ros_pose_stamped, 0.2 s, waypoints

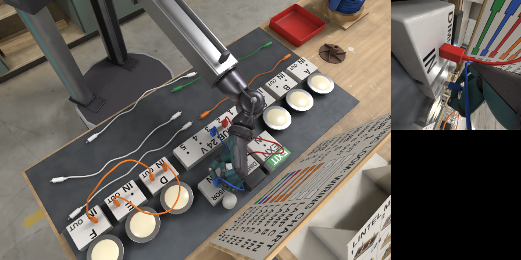R 775 -487 75, -48 -77 -42, 85 -53 1, 0, tips 18 34 104, 19 60 104, 7 32 70, -7 29 66, -17 30 61. Base. Camera 832 -714 769, -22 44 -87, 88 47 1
pose: {position: {x: 0.7748, y: -0.4873, z: 0.0747}, orientation: {x: 0.739, y: 0.406, z: -0.469, w: 0.263}}
gripper: {position: 0.0000}
thumb: {thumb_x: 0.0183, thumb_y: 0.0345, thumb_z: 0.1042}
index: {index_x: 0.0192, index_y: 0.0600, index_z: 0.1041}
middle: {middle_x: 0.0067, middle_y: 0.0324, middle_z: 0.0698}
ring: {ring_x: -0.0074, ring_y: 0.0286, ring_z: 0.0658}
little: {little_x: -0.0171, little_y: 0.0295, little_z: 0.0610}
base: {forward: 0.0000, left: 0.0000, turn_left: 0.000}

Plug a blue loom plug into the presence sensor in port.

pose: {position: {x: 0.7732, y: -0.4867, z: 0.0709}, orientation: {x: 0.740, y: 0.403, z: -0.468, w: 0.266}}
gripper: {position: 0.0012}
thumb: {thumb_x: 0.0182, thumb_y: 0.0425, thumb_z: 0.0993}
index: {index_x: 0.0206, index_y: 0.0506, index_z: 0.0993}
middle: {middle_x: 0.0067, middle_y: 0.0317, middle_z: 0.0704}
ring: {ring_x: -0.0081, ring_y: 0.0287, ring_z: 0.0629}
little: {little_x: -0.0154, little_y: 0.0301, little_z: 0.0632}
base: {forward: 0.0001, left: 0.0002, turn_left: 0.000}
